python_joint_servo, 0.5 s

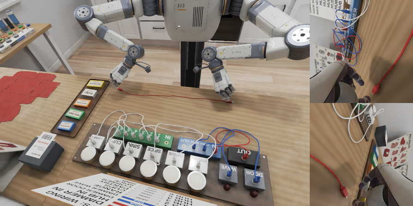R joints 93 64 -123 136 32 -101 81, 396 -366 856, -18 -57 -80, 97 -25 -4, 14, tips 15 26 124, 15 67 125, 6 44 74, -10 40 66, -21 39 60. L joints 83 38 -117 136 31 -115 85, 397 228 847, 1 64 -77, -100 4 2, 13, tips 16 -27 124, 16 -67 125, 7 -43 74, -10 -41 66, -22 -39 59. Torso joints 652. Base. Camera 1011 91 1485, -61 -25 -75, -25 96 -12
right.servo_j([1.624, 1.113, -2.149, 2.365, 0.565, -1.766, 1.406])
right.gripper.move(0.014)
right.move_thumb(0.015, 0.026, 0.124)
right.move_index(0.015, 0.067, 0.125)
right.move_middle(0.006, 0.044, 0.074)
right.move_ring(-0.010, 0.040, 0.066)
right.move_little(-0.021, 0.039, 0.060)
left.servo_j([1.442, 0.655, -2.034, 2.371, 0.546, -2.001, 1.486])
left.gripper.move(0.013)
left.move_thumb(0.016, -0.027, 0.124)
left.move_index(0.016, -0.067, 0.125)
left.move_middle(0.007, -0.043, 0.074)
left.move_ring(-0.010, -0.041, 0.066)
left.move_little(-0.022, -0.039, 0.059)
torso.move(0.652)
base.move(0.000, 0.000, 0.000)

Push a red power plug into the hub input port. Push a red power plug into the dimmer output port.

right.servo_j([1.510, 0.879, -2.173, 2.196, 0.652, -1.961, 1.595])
right.move_middle(0.006, 0.043, 0.074)
right.move_ring(-0.010, 0.040, 0.065)
left.servo_j([1.523, 0.476, -2.248, 2.293, 0.622, -1.999, 1.656])
left.move_thumb(0.015, -0.027, 0.124)
left.move_middle(0.007, -0.043, 0.073)
left.move_little(-0.021, -0.039, 0.059)
